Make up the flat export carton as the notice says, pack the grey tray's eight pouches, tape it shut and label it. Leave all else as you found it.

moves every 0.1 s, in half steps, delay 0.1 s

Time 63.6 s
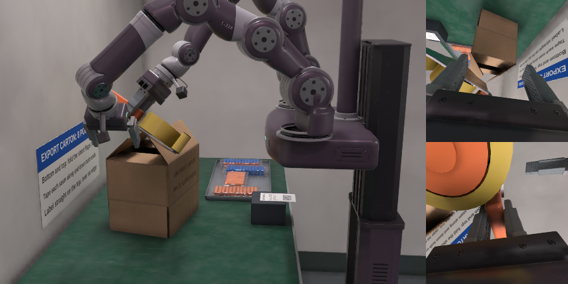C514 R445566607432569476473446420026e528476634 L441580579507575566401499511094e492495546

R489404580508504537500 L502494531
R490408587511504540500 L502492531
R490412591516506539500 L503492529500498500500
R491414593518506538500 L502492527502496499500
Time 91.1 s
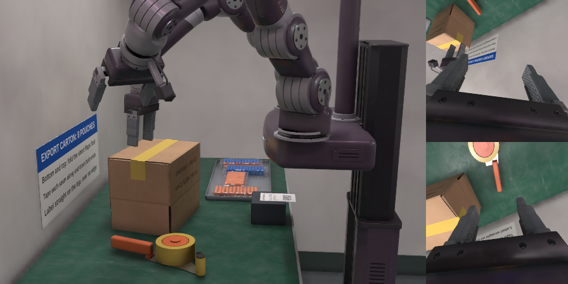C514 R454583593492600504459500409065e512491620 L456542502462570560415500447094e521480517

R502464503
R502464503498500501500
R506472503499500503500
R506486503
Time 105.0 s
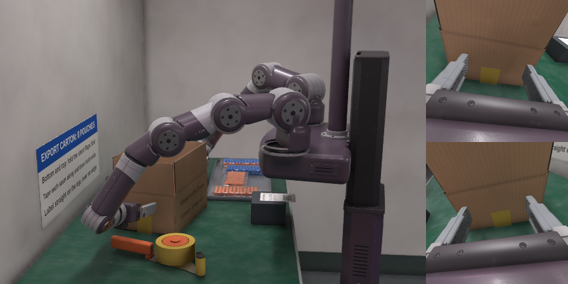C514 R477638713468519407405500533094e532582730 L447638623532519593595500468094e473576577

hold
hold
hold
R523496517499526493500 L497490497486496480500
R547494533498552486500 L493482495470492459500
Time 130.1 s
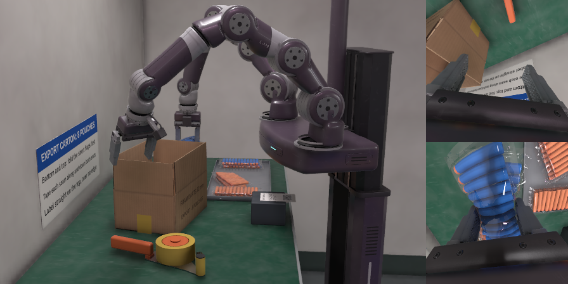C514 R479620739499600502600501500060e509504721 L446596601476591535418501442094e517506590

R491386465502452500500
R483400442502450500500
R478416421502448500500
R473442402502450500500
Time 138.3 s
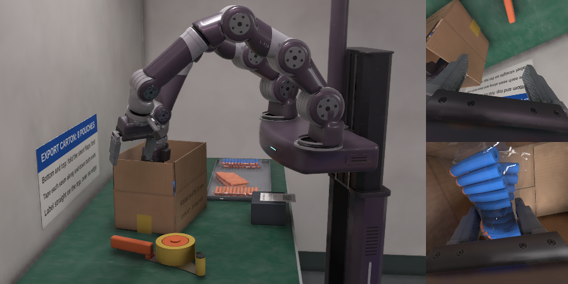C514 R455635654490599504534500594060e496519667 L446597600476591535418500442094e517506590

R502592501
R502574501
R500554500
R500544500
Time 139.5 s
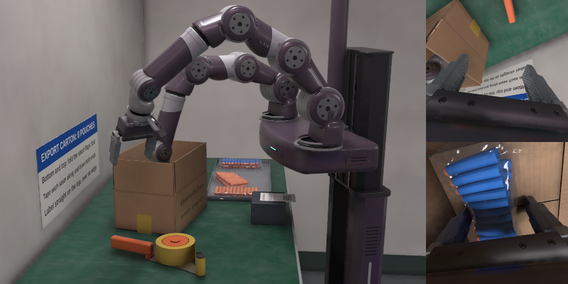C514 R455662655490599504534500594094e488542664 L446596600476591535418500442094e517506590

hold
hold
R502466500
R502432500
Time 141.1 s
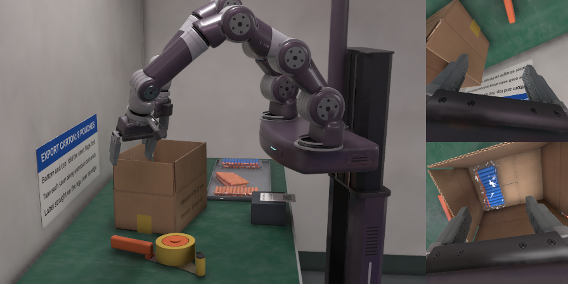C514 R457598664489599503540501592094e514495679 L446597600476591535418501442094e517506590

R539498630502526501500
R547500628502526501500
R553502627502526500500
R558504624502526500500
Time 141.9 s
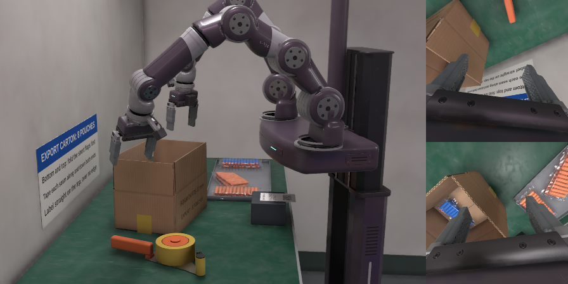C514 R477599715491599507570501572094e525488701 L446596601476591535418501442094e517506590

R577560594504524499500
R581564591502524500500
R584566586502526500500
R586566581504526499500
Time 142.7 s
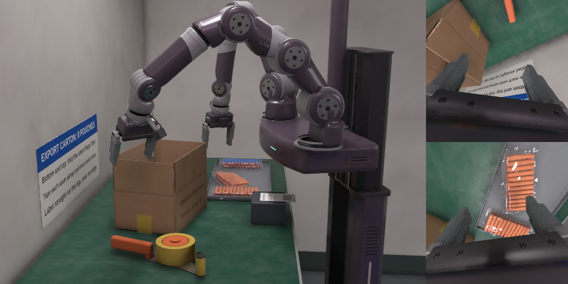C514 R508624748494599511589501545094e527502729 L446596601476591535418501442094e517506590

R559538539503516497500
R524512515
R505498503
hold
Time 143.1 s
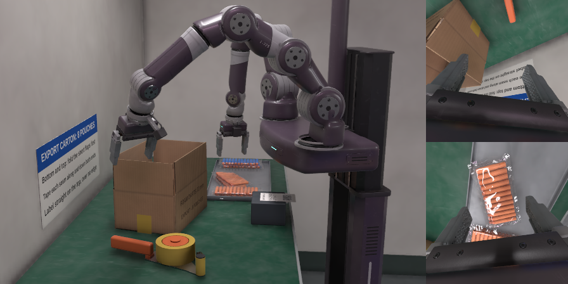C514 R522635759495599512595501533094e534511734 L446596601476591535418500442094e517507590

R502502501
R503532497493500498500
R504564493486498495500
R502578491484496494500
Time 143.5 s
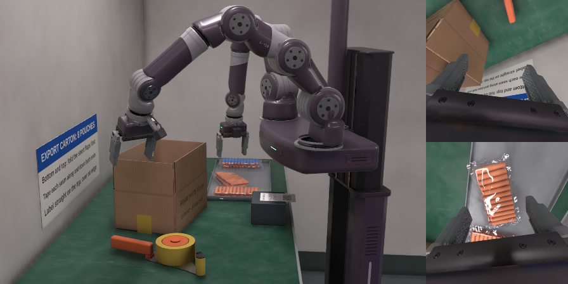C514 R522638758496599511595500533094e533514736 L446596600476591535418500442094e517506590

R502574491486496495500
R502558493491498496500
R503544497
R502536500
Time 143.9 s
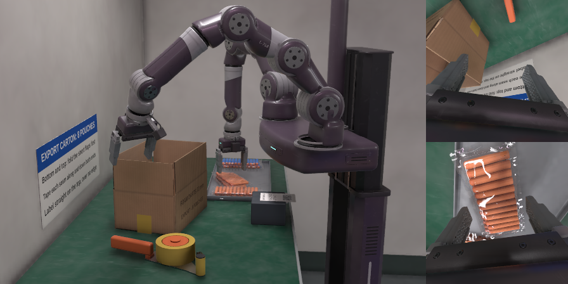C514 R522653757500600501594499535094e527527747 L446597601476591535418500442094e517507590

R502534500
R502534500
R502532500
R502520500
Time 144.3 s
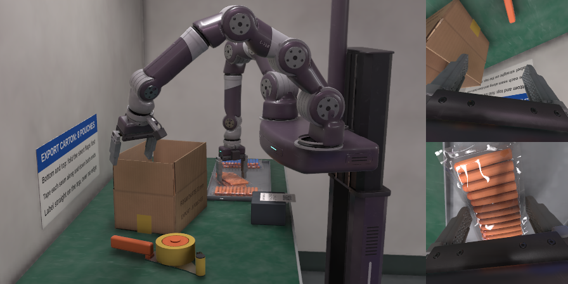C514 R522661757500600501594499535094e527535748 L446596601476591535418500442094e517506590

hold
R501500498
R501500498500500500490
R502500500500500500490
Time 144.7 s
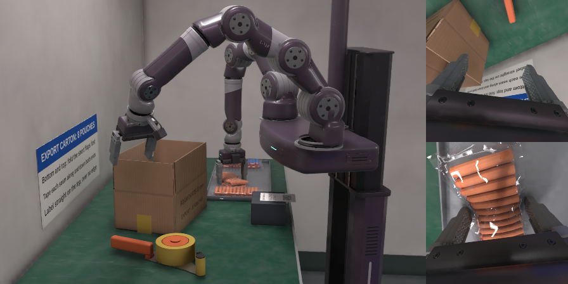C514 R522664757500600501594500535094e527537748 L446596601476591535418500442094e517507590

R502500500500500500490
R502500500500500498490
R504500499500500498490
R504500499500500498490
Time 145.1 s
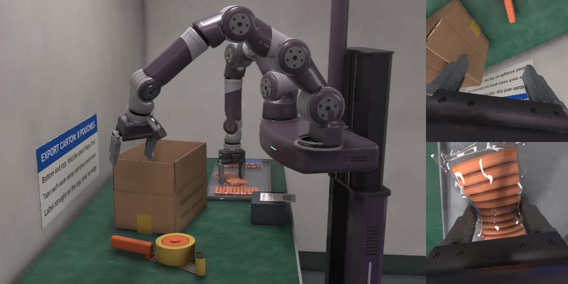C514 R522664757499600501594500535075e527537748 L446596601476591535418500442094e517507590

R502500500500500500493
hold
hold
hold
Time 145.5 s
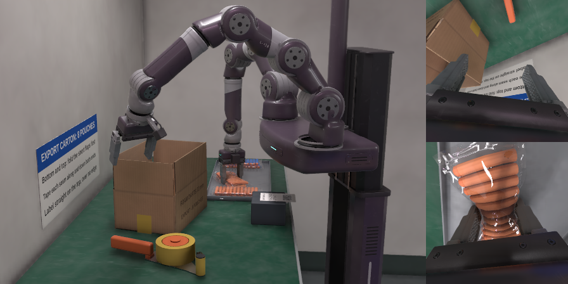C514 R522664757499600501594501535060e527537748 L446596601476591535418500442094e517507590

hold
hold
R504500499
hold
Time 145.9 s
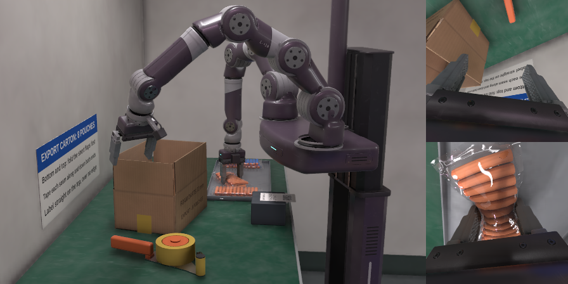C514 R522664757499600501594501535060e527537748 L446596601476591535418500442094e517507590

hold
hold
hold
R502480500
R502456500
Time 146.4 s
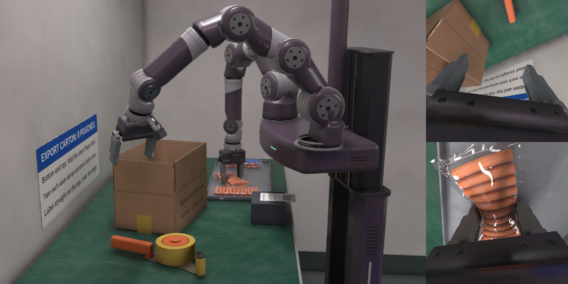C514 R522663757499600501594501535060e527537748 L446596601476591535418500442094e517507590

R502432500
R499418496
R490408486500496500500
R480408476500490500500
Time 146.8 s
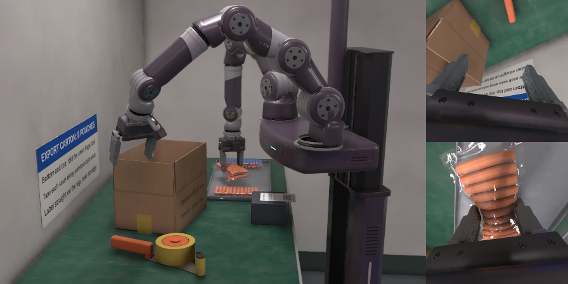C514 R521649757499600501594500535060e527525748 L446596601476591535418500442094e517507590

R476428469500488500500
R476448469500490500500
R476458471500490500500
R476460471500490500500
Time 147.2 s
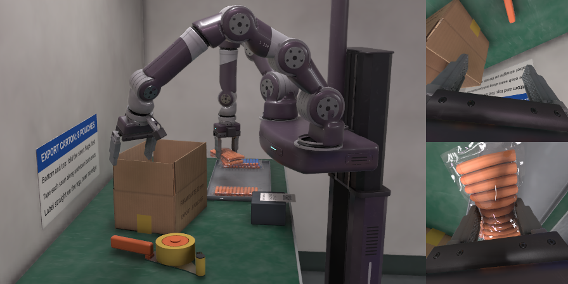C514 R516635752499600502591500542060e523510742 L446597601476591535418500442094e517507590

R476458469500488500500
R472454464500488502500e497462453 Le500500500
R470450464500488502500
R465442453500484502500
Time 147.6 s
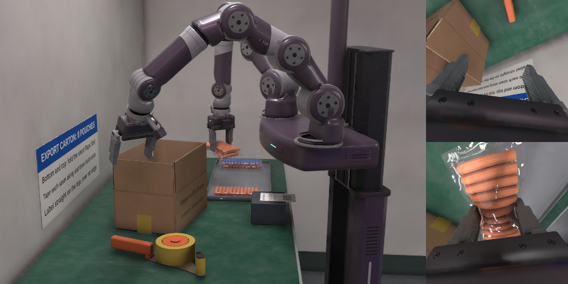C514 R510627746499600503587499549060e520501736 L446597601476591535418500442094e516505590

R455422443500480502500
R449420438500480502500
R447414437500480502500
R448416435500478502500
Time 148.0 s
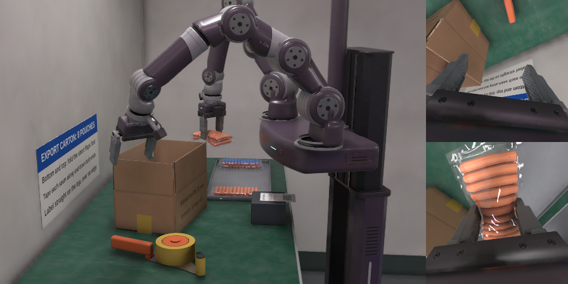C514 R501611735498600504580499560060e524491719 L446597601476591535418500442094e517506590

R447418431500476502500
R444426425500476502500
R440438418499474502500
R438454410499472502500
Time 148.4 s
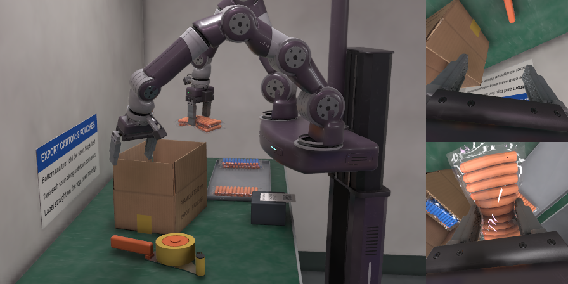C514 R489596721496600506569499573060e532484704 L446596601476591535418500442094e517506590

R437470407501470504500
R436486403501470504500
R440502400499470504500
R444518399499470504500
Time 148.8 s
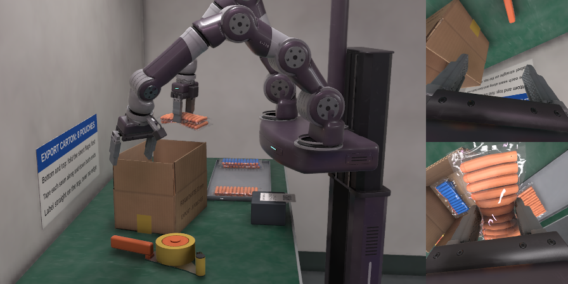C514 R476591701493600506552499586060e530484696 L446596601476591535418500442094e517506590

R446532402499470504500
R456536416499476504500
R476522453499486504500
hold
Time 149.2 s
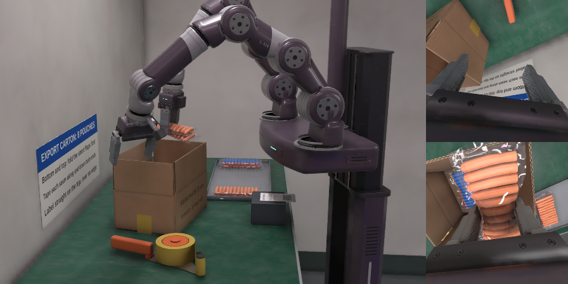C514 R466597683490599505535499594060e520489688 L446597600476591535418500442094e517506590

hold
hold
hold
hold
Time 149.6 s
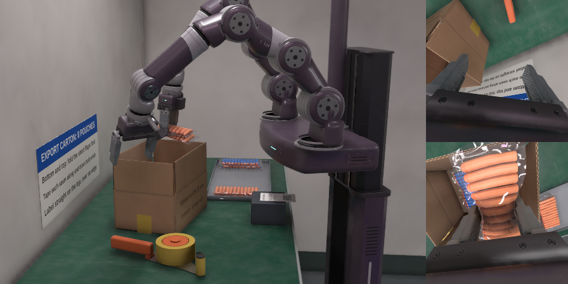C514 R466597683489599504534500594060e519489687 L446596601476591535418500442094e517506590

R500500500
hold
hold
R502498501
hold
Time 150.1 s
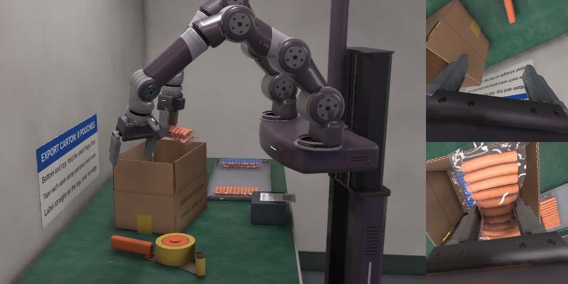C514 R465597683489599504534500594060e519490687 L446596601476591535418500442094e517506590

R502508501
R502532500
R502554500
R500566500
R502574501
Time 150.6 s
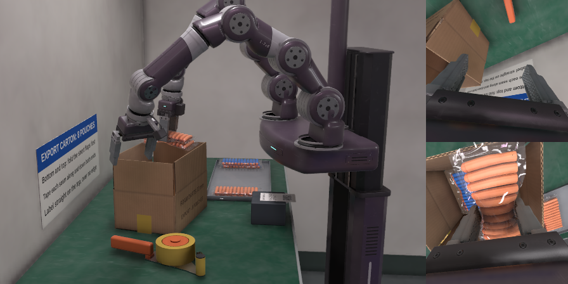C514 R465604683489599504534500594060e515492687 L446596601476591535418500442094e517506590

R502584501
R502594500
R502598500
R502598500
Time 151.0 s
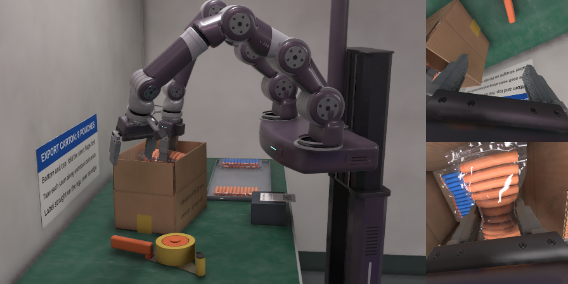C514 R465621683490599504534500594060e503502685 L446596601476591535418500442094e517506590

R502598501
R502596500
R502594500
R502584500
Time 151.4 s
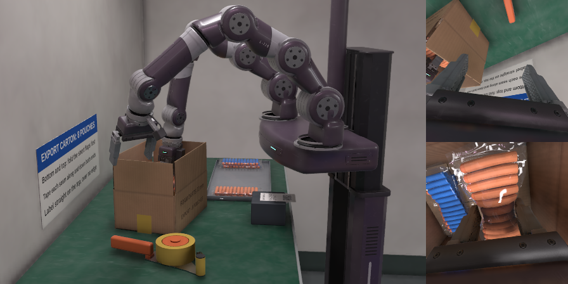C514 R465642683490599504534500594060e491518683 L446597601476591535418500442094e517506590

R502566501
R500550500
R500542500
R500532500500500500535
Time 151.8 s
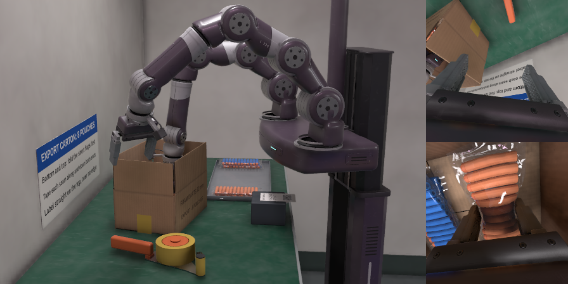C514 R465658683490599504534500594060e490533683 L446596601476591535418500442094e517506590

R500514500
R502502500
hold
hold
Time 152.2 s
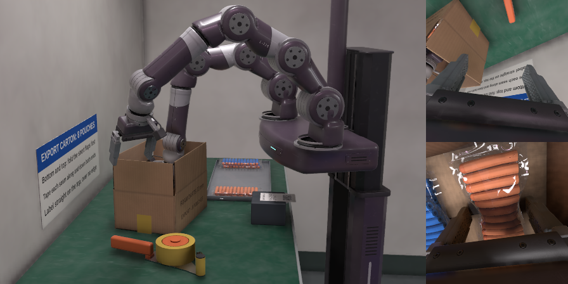C514 R465662683490599504534500594094e489537683 L446597601476591535418501442094e517506590

hold
hold
hold
hold
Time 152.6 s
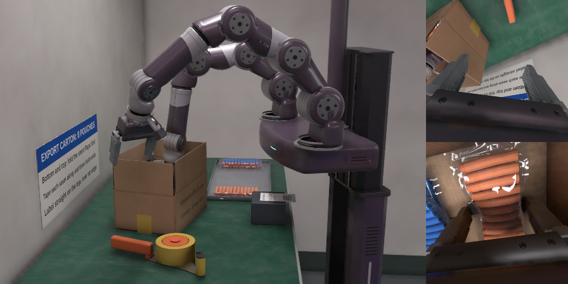C514 R465662683490599504534500594094e489537683 L446597601476591535418500442094e517506590

hold
R504498501
hold
hold
hold
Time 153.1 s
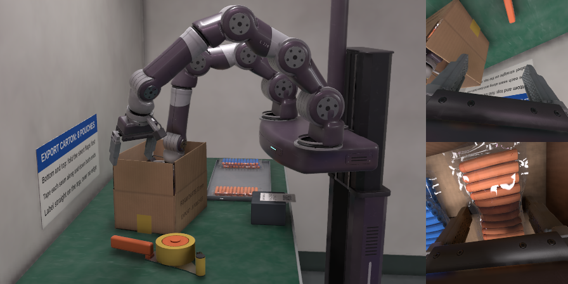C514 R466662683490599504534500594094e490537683 L446597601476591535418500442094e517506590

hold
R502468500
R502436500
R502408500
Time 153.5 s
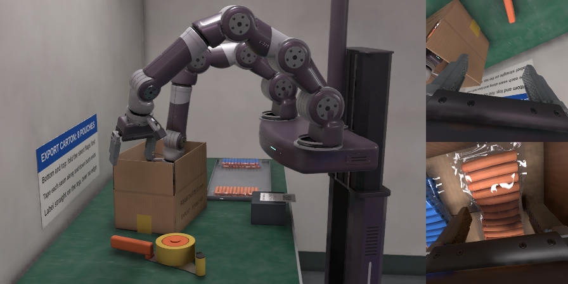C514 R465658683490599504534500594094e490535683 L446597601476591535418501442094e517506590

R504394501
R504382501
R506378500
R506376500
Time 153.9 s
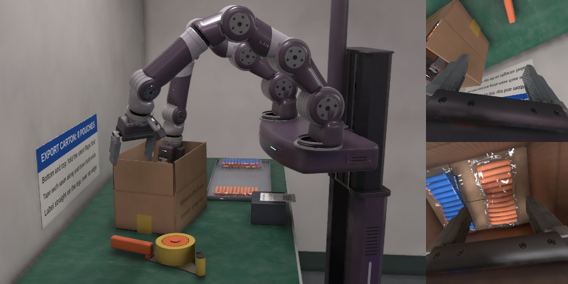C514 R465635683489599504534500594094e493515684 L446597600476591535418501442094e517506590

R506374499
R504372499
R507376502500506498500
R524396513500528498500
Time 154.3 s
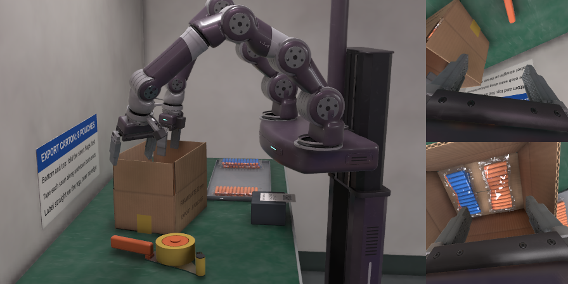C514 R466610683489599504534500594094e508497686 L446596601476591535418501442094e517506590

R543418524498554500500
R558448535489574505500
R566470541478584510500
R568482543469588510500
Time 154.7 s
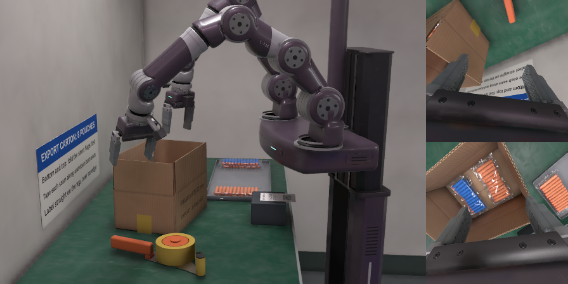C514 R475595688488599503569506572094e525486690 L446597600476591535418501442094e517506590

R568484543467588506500
R568488543468586502500e566488523
R568494541468584496500
R570510540468584489500
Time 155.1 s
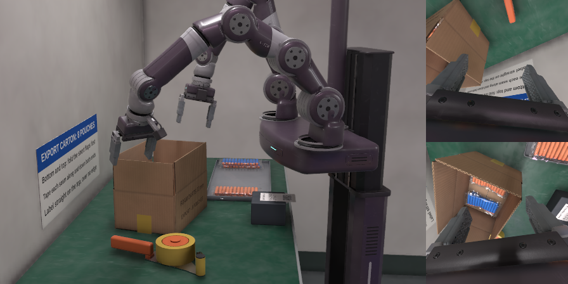C514 R488593697481598490597521515094e540482696 L446597601476591535418501442094e517507590

R570528540471586485500
R572552540478586477500
R574572539484586471500
R573586537492588467500
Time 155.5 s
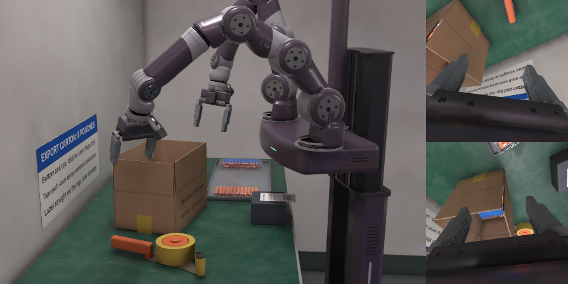C514 R502600705484597482588506454094e542482700 L446596601476591535418501442094e517507590

R575592537499588463500
R577596536507592461500
R577598536513594462500
R577602534522596464500
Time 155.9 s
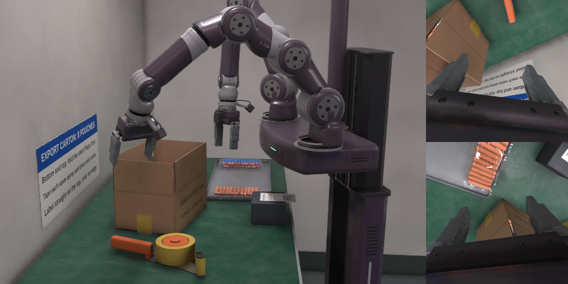C514 R517619712499599487541489410094e528491712 L446597601476591535418500442094e517507590

R574596531527590466500e443594535 Le500498500
R550560518519558479500e462564520 Le498498500
R520522505511522493500e480524509
Re492504500
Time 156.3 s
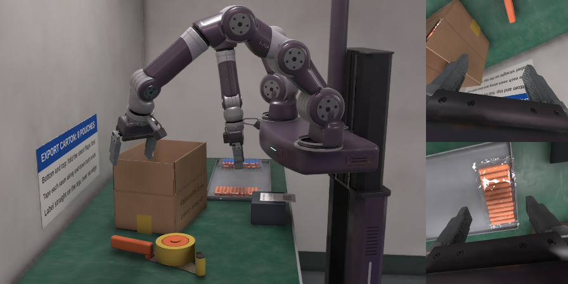C514 R528635717514599497490499401094e518508721 L446596601476591535418500442094e517507590

R502498500
hold
hold
hold
hold
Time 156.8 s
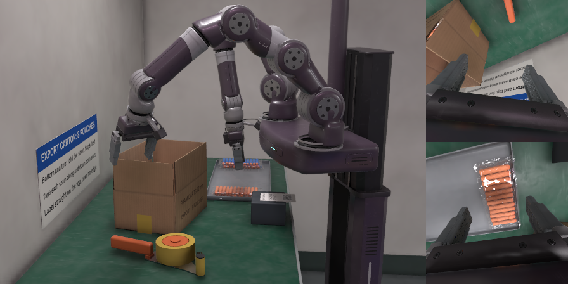C514 R529635717515599499490500400094e517508721 L446596601476591535418500442094e517506590

R501500498
hold
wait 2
R496528499500500508500
R491558498501500514500
